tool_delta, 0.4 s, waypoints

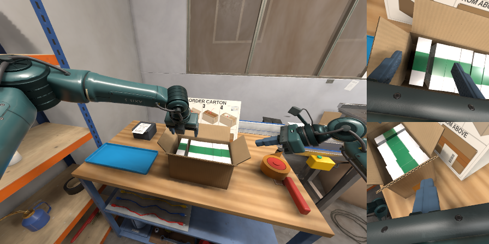R 294 306 369, -65 60 47, 59 -1 81, 0. L 4 297 426, 11 87 48, 98 0 -21, 87. Base. Head 8 30. Camera 506, 0 50 87, 100 0 0

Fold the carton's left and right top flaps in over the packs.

R503505514503497498500 L485448487500490500523 B500500500 E499500
